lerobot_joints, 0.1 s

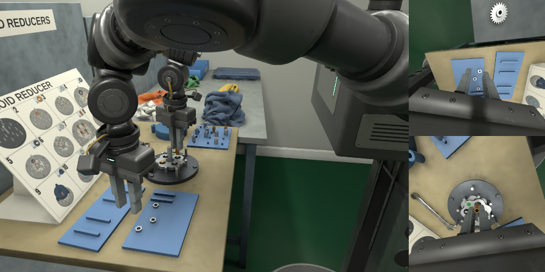R joints 106 -4 -118 85 -62 18 110, 522 2 923, 0 0 -100, -94 34 0, 11. L joints 117 40 -126 105 -67 15 45, 520 331 967, 0 0 -100, 96 -29 0, 26. Torso joints 720. Base. Camera 300 713 1306, 17 -89 -43, -98 -19 0
{"right_j1.pos": 106.4, "right_j2.pos": -4.3, "right_j3.pos": -117.7, "right_j4.pos": 85.4, "right_j5.pos": -62.3, "right_j6.pos": 18.4, "right_j7.pos": 109.9, "right_grip.pos": 10, "left_j1.pos": 117.0, "left_j2.pos": 39.5, "left_j3.pos": -126.2, "left_j4.pos": 104.6, "left_j5.pos": -67.5, "left_j6.pos": 15.2, "left_j7.pos": 44.9, "left_grip.pos": 24, "t1.pos": 720.1, "forward.pos": 0.0, "left.pos": 0.0, "turn_left.pos": 0.0}

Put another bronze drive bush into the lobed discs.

{"right_j1.pos": 106.2, "right_j2.pos": -4.3, "right_j3.pos": -117.8, "right_j4.pos": 85.3, "right_j5.pos": -62.2, "right_j6.pos": 18.3, "right_j7.pos": 109.8, "right_grip.pos": 5, "left_j1.pos": 117.0, "left_j2.pos": 39.5, "left_j3.pos": -126.3, "left_j4.pos": 104.6, "left_j5.pos": -67.5, "left_j6.pos": 15.2, "left_j7.pos": 44.9, "left_grip.pos": 24, "t1.pos": 720.1, "forward.pos": 0.0, "left.pos": 0.0, "turn_left.pos": 0.0}
